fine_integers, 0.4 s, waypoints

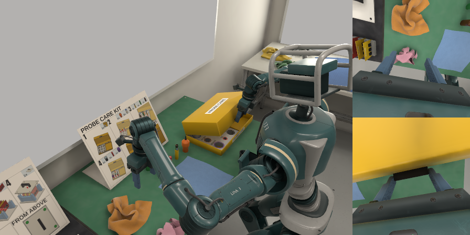R 344 -259 939, 18 0 -98, 1 -100 0, 80. L 380 441 1048, 1 1 -100, 0 -100 -1, 69. Base. Camera -108 931 1753, 49 -67 -56, -81 -59 0
34412,-25948,93856,31275,148,2822,7997,37975,44130,104773,-31358,-68,-188,6950,0,0,0

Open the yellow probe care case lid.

35604,-26341,95686,31307,228,2903,7716,37998,44018,104797,-31413,3,-16,6950,-55,-15,0
